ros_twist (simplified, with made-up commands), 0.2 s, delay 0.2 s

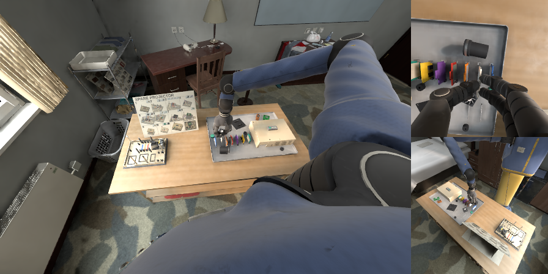R 598 -386 915, 0 0 -100, 32 95 0, 0, tips 0 -11 176, 15 10 178, -15 9 178. Base. Head -26 53. Camera 123 -41 1646, 54 -26 -80, -43 -90 0

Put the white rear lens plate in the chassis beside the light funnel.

twist: {linear: {x: 0.105, y: 0.248, z: 0.037}, angular: {x: 0.02, y: -0.03, z: 0.00}}
gripper: {position: 0.000}
thumb: {thumb_x: 0.000, thumb_y: 0.000, thumb_z: 0.000}
index: {index_x: 0.000, index_y: 0.000, index_z: 0.000}
middle: {middle_x: 0.000, middle_y: 0.000, middle_z: 0.000}
cmd_vel: {linear: {x: 0.000, y: 0.000}, angular: {z: 0.00}}
head: {pan: 0.00, tilt: 0.00}
